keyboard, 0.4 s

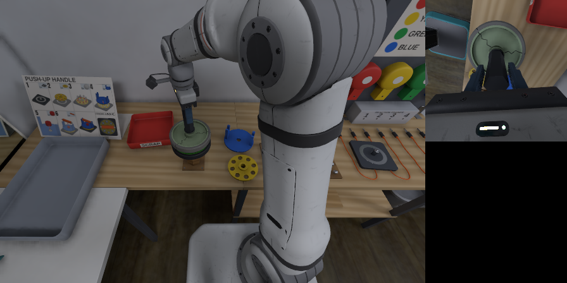R -88 446 478, 0 100 0, -36 0 93, 45. Base. Camera 742, 0 78 63, 100 0 0

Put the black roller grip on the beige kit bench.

> f1 e29
